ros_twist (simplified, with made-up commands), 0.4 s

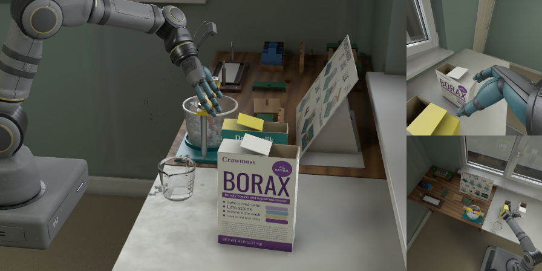R 506 158 303, 57 7 -82, 6 -100 -4, 74, tips 13 -2 105, 18 82 106, 4 86 105. Base. Camera 690 -1123 821, -15 89 -42, 99 16 -1

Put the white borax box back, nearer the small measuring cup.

twist: {linear: {x: 0.162, y: -0.131, z: -0.070}, angular: {x: -0.06, y: 0.44, z: -0.20}}
gripper: {position: 0.081}
thumb: {thumb_x: 0.000, thumb_y: -0.027, thumb_z: -0.004}
index: {index_x: 0.000, index_y: 0.020, index_z: -0.003}
middle: {middle_x: 0.000, middle_y: 0.009, middle_z: 0.001}
cmd_vel: {linear: {x: 0.000, y: 0.000}, angular: {z: 0.000}}
